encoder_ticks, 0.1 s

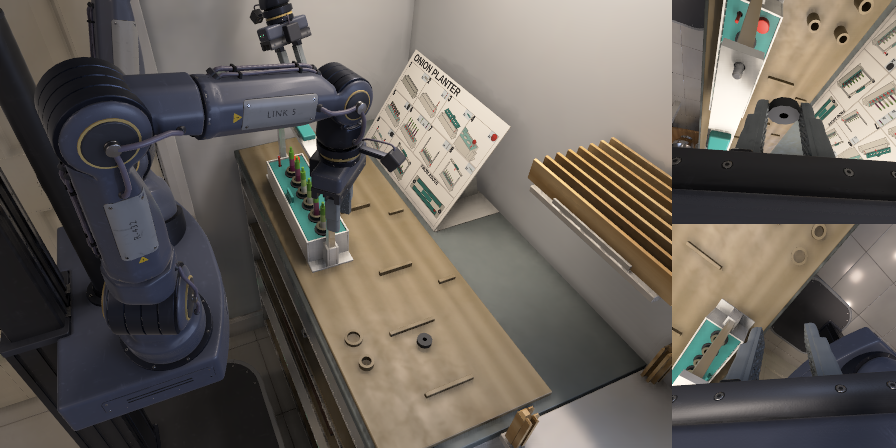R joints -71 13 -61 101 -9 77 59, 381 -180 294, 0 0 -100, -71 -70 0, 38. L joints -8 14 -24 82 9 77 89, 473 301 303, 15 -35 -92, 95 31 4, 29. Torso joints 583. Base. Camera 144 -745 854, 28 67 -69, 93 -38 0
1238,2191,1359,3194,1945,2926,2715,38,1962,2204,1771,2985,2148,2923,3060,29,583,0,0,2048

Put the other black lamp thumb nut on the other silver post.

1238,2191,1359,3194,1945,2925,2715,38,1927,2133,1762,3011,2120,2923,3188,0,583,0,0,2048
